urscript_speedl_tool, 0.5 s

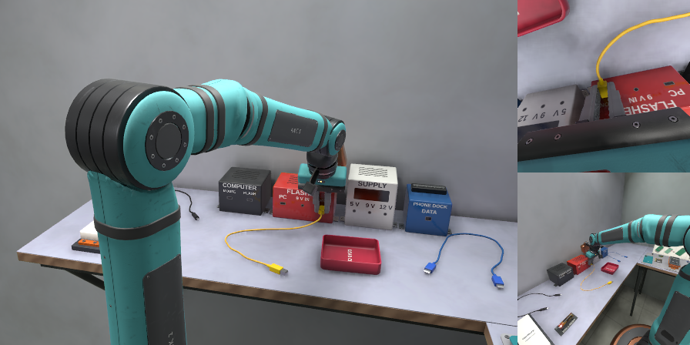R 162 488 1039, 8 94 32, -97 1 23, 14. Camera 543, 0 36 93, 100 0 0

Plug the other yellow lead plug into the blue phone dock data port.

speedl(in_tool([0.001, 0.000, -0.001, 0.00, 0.00, 0.00]), a=5)
rq_move(172)
